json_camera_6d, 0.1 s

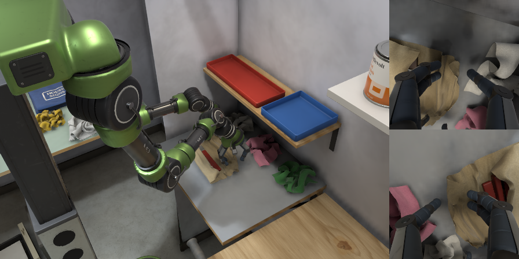R 158 120 1498, 11 75 66, -99 16 -1, 49, tips 0 -34 145, 12 32 147, -12 32 147. L 82 13 1634, 12 74 66, 80 -47 38, 48, tips 0 33 145, 12 -32 146, -12 -32 147. Base. Camera 1997, -7 -76 -64
{"right": {"position": [0.158, 0.120, 1.498], "rotation": [0.115, 0.647, -0.753, -0.987, 0.159, -0.014], "gripper": 0.049, "thumb": [0.000, -0.034, 0.145], "index": [0.012, 0.032, 0.147], "middle": [-0.012, 0.032, 0.147]}, "left": {"position": [0.082, 0.013, 1.634], "rotation": [-0.592, -0.481, 0.646, 0.796, -0.474, 0.377], "gripper": 0.048, "thumb": [0.000, 0.033, 0.145], "index": [0.012, -0.032, 0.146], "middle": [-0.012, -0.032, 0.147]}, "base": [0.000, 0.000, 0.000]}

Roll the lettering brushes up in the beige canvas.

{"right": {"position": [0.161, 0.129, 1.507], "rotation": [0.112, 0.650, -0.752, -0.988, 0.157, -0.012], "gripper": 0.049, "thumb": [0.000, -0.033, 0.145], "index": [0.012, 0.032, 0.147], "middle": [-0.012, 0.032, 0.147]}, "left": {"position": [0.086, 0.020, 1.643], "rotation": [-0.592, -0.482, 0.646, 0.796, -0.475, 0.376], "gripper": 0.048, "thumb": [0.000, 0.033, 0.145], "index": [0.012, -0.032, 0.146], "middle": [-0.012, -0.032, 0.147]}, "base": [0.000, 0.000, 0.000]}
